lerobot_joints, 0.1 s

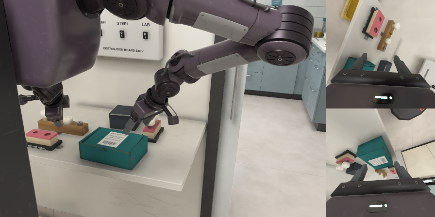R joints 38 72 -78 126 -32 -16 52, 346 -122 173, 22 53 -82, -92 38 0, 80. L joints 58 45 -119 128 0 -101 42, 347 170 180, 65 36 -67, 59 32 74, 80. Torso joints 943. Base. Camera -463 -454 582, 89 27 -37, 30 -95 2
{"right_j1.pos": 37.9, "right_j2.pos": 71.7, "right_j3.pos": -78.2, "right_j4.pos": 125.8, "right_j5.pos": -31.5, "right_j6.pos": -15.8, "right_j7.pos": 52.4, "right_grip.pos": 73, "left_j1.pos": 57.6, "left_j2.pos": 44.7, "left_j3.pos": -119.4, "left_j4.pos": 127.6, "left_j5.pos": 0.3, "left_j6.pos": -101.3, "left_j7.pos": 41.9, "left_grip.pos": 72, "t1.pos": 942.8, "forward.pos": 0.0, "left.pos": 0.0, "turn_left.pos": 0.0}

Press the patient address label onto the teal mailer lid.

{"done": true}
